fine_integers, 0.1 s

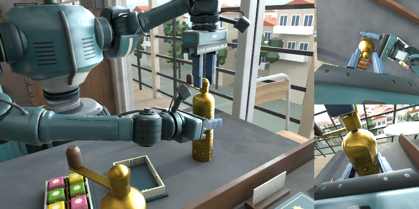R 481 231 109, -7 97 -21, 100 7 0, 54. L 482 211 219, -1 0 -100, 8 -100 0, 35. Base. Camera 878 -215 382, -76 54 -36, 59 80 -4
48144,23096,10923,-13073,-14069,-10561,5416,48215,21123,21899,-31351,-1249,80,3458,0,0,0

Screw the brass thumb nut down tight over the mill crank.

48098,23093,10913,-13061,-14087,-10602,4170,48204,21122,21869,-29899,-9305,137,3458,-13,10,-1
